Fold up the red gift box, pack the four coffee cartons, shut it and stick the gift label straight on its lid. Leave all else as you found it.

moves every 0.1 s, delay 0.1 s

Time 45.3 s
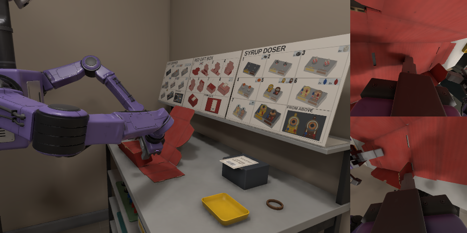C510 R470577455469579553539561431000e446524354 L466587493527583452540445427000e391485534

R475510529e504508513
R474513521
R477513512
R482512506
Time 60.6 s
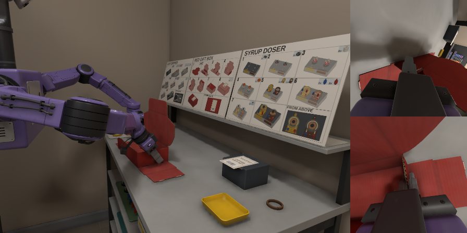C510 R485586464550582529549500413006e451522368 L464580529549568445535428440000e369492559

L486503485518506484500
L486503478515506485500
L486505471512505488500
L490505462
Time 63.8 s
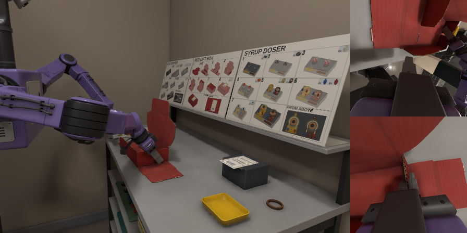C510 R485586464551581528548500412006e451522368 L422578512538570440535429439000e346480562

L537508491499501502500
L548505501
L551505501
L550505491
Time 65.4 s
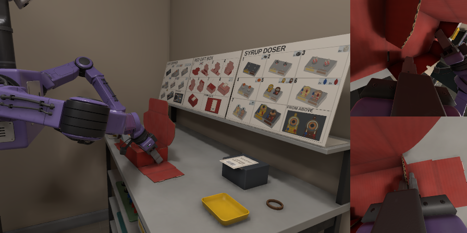C510 R485586465550581530551500414006e451522367 L445582491537571439536429439000e373485553

L511500528
L507499541
L498499547
L487497548
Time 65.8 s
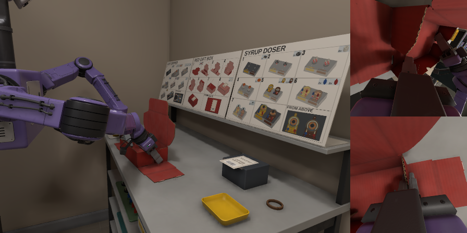C510 R485586465550581530550500414006e451522367 L447582499536571439536429439000e370485556

L481495549501500500500
L478491553503500498500
L476489558506500497500
L475486562508499495500
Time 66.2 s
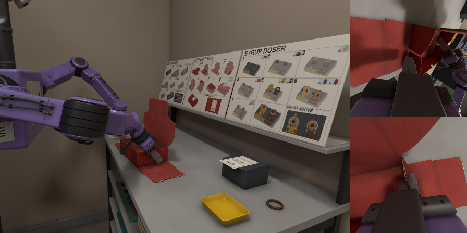C510 R485586465550581530550500414006e451522367 L441579516537571440535430438000e358483560

L475485563510499495500e456484505
L475484564510500494500e456486503
L476485561510500495500
L483490545
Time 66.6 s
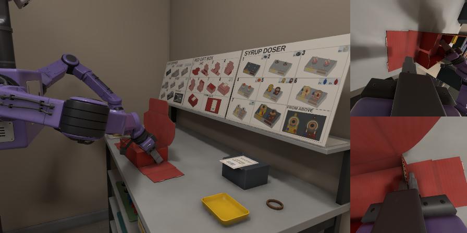C510 R485586465550581529550500414006e451522367 L432574536542574448531434432000e344479562

L491495525504500499500
L499499510502500500500
hold
L502501501
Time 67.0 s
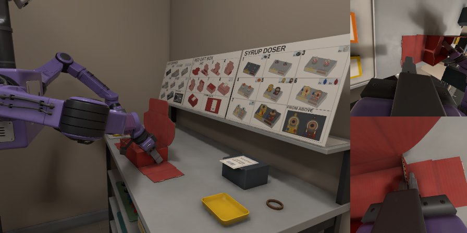C510 R485586465550581529550500414006e451522367 L429572545544575451529436429000e340478562

hold
R502507498 L506503503500501500500
R502498498 L513507507500503500500
R503488498500502499500 L520511511500505500500
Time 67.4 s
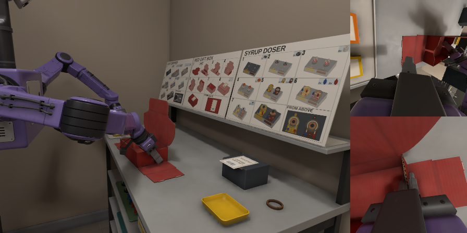C510 R485586465550581529550500413006e451521367 L429572545544575451529437428000e341479562

R505479500500503499500e501491500 L523512513500506500500
R507473502500505500500e502490504 L523512514500506500500
R508475502500507501500e502492506 L522512514500506500500
R508482502500507501500 L519515510
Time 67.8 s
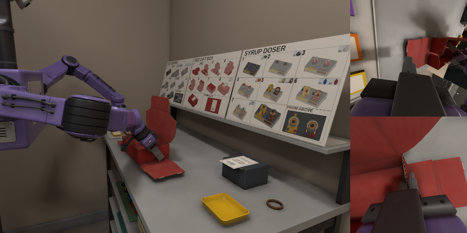C510 R487580464552581527546500411006e451519368 L436576549540575448524437427000e350485563

R506490501 L515520502501503500500
R504496501500503500500 L511523493
L509522486
L508518482
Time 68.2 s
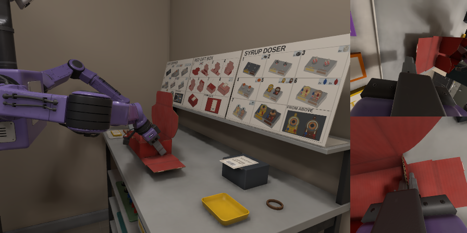C510 R489577465553581524542500409006e452518369 L441582550538576447522437425000e356489563

R499500500501500500500 L508513480
R499506500 L508507482
R500516499 L506500487
R500524499 L503494493
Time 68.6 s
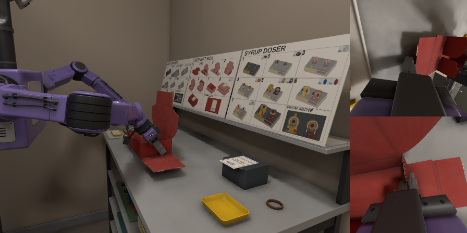C510 R489578465553581524541500409006e452518369 L444586544538576447522437425000e360490562

R499525500 L501490496
R499522501 L502485495499500499500
R499517501 L503479492
R500512500 L505472488498500499500
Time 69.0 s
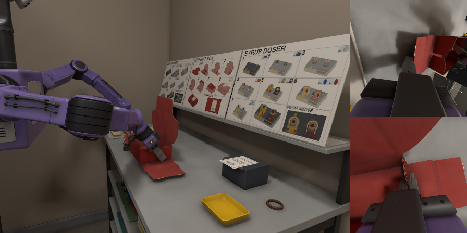C510 R489585465553581525541501409006e451521370 L445583542539576447522437426000e359487562

R500508499 L507468485497501498500
L508468482495501498500
L510470480494501498500
L511474477495501498500
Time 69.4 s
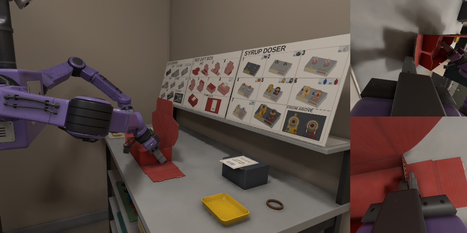C510 R489586465553581525542501409006e452521370 L447573537540573445520434428000e357483561

L513478474
L514485471498501499500
L516493468
L514499472
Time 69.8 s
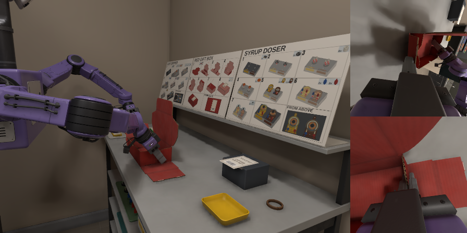C510 R489586465553581524542500409006e452521371 L450566529541570442519431430000e359481559

R500506499
hold
hold
L501500499
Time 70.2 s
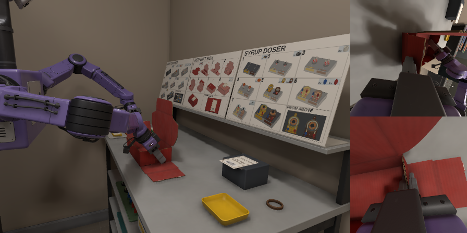C510 R489586465553581525542500409006e452521370 L453566524540570441519431430000e361480557

hold
hold
Le505494495
Re499505501 L501501500e510487488
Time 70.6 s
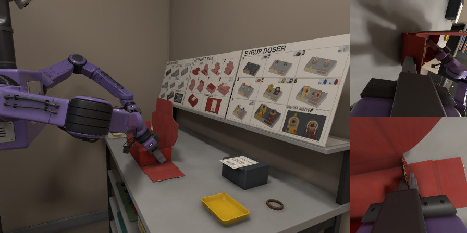C510 R488586465553581525542500409006e452521370 L453566523541570441518431430000e362480557

Le515481481
Le517480477
Le518480475
L502501499500500500540e519483475
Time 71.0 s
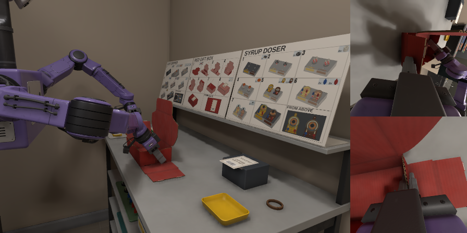C510 R488586465553581524542500409006e451522370 L453566523540570441518431430000e366474551

L505504493501500499540e516489481
L508508485501500497539e513497488
L510511479502500496500
L511513476502500495500
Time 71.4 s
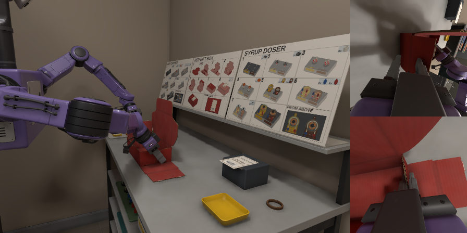C510 R488586465553581525542500409006e451522370 L455568520542569442517431430042e371472546

L513511476505499493500
L514509477509498492500
L512508482515497492500
L511507487519495494500
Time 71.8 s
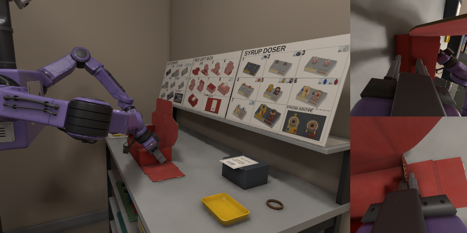C510 R488586465553581525542500409006e451522370 L458571513549570448513436425042e373473545

L510506492522493496500
L509507495523492497500
L509508499524491498500
L508510501524490498500
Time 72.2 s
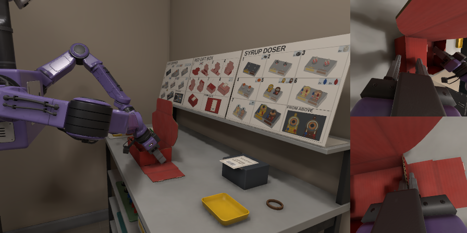C510 R488586465553581525541501409006e451522370 L461572511556578470516455412043e375468539

L509511503523489498500
L508511503523488498500
L508515504522487499500
L508519505522486499500e530502450
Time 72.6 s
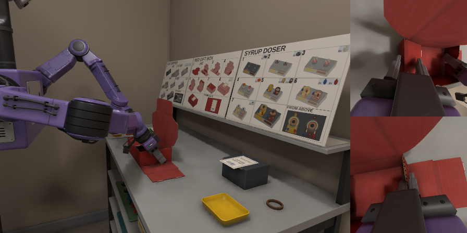C510 R488586465553581524541500409006e451522370 L463575511559580497527477406043e381465527

L509521505522486499500e532508445
L509521505521487499500e530512445
L506516503515490499500
L504509502
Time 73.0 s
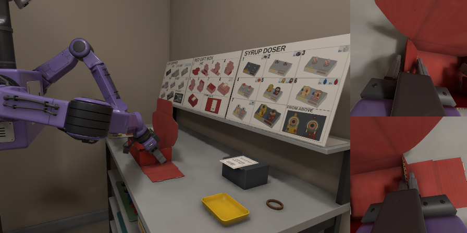C510 R488586465553581524541500409006e451522370 L465582513559577524540497408043e390468511

hold
hold
hold
hold
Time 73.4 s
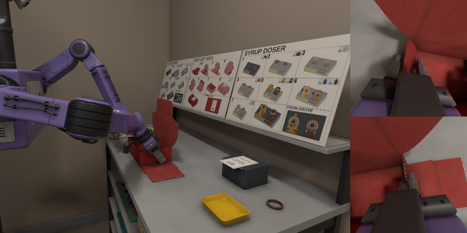C510 R488586465553581524541500409006e451522370 L466582513559576527542499409043e391469509

L500501505501500501460
L499500508501500501460
L499499509500500501460
hold
L501500503
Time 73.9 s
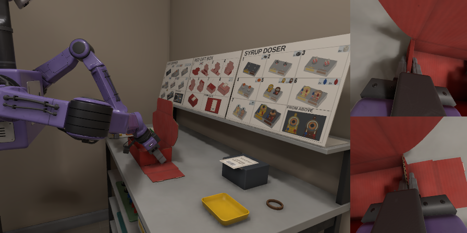C510 R488586465553581524541500409006e451522370 L465582514559576526541499409013e391468510

L501498502501499501500
hold
L501498502
hold
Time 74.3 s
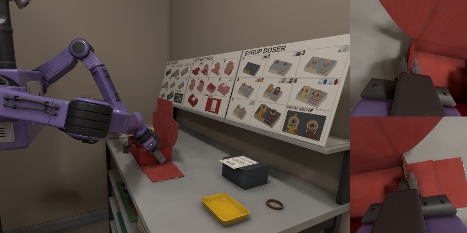C510 R488586465553581525541501409006e451522370 L465581515559576527541501409013e390468509

hold
hold
hold
L501500501499499500508
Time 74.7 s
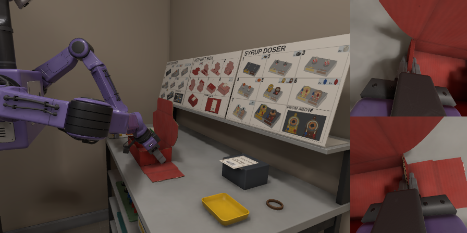C510 R488586465553581525541501409006e451522370 L465581515558577527541501409013e390467509

hold
L501504501
L501509501499499499508
L501512501
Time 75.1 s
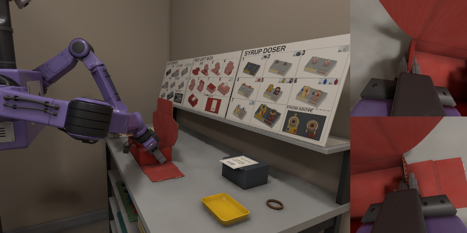C510 R488586465553581524541500409006e451522371 L465582515559577527541500409014e391468510

L501513501500499500500
L501515501500500501508
L501516501500500501508
hold
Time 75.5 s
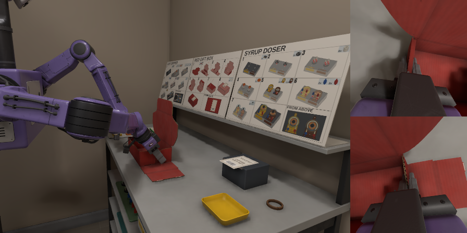C510 R488586465553581524541500409006e452522371 L465584515558577526541500409015e392470511

L501511501501499500500
hold
hold
hold
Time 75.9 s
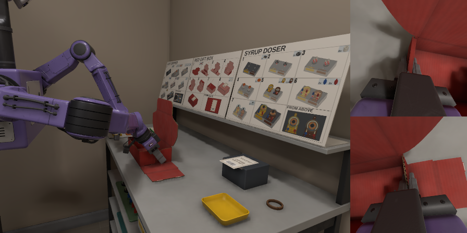C510 R488586465553581524541500409006e452522371 L465584515558577526541500409014e392470510

R502502501500500500500
hold
hold
hold
hold
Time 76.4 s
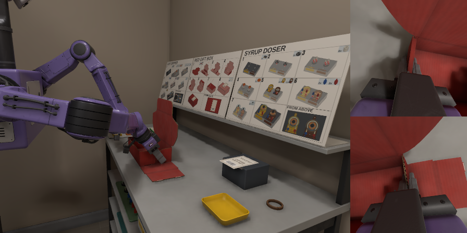C510 R488586465553581524541500409006e451522371 L465584515557578526541500409014e392470510

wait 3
R502501501500500500517 L502509501501499498490
L502507501
R501499501 L502506501
R499487499 L502505501
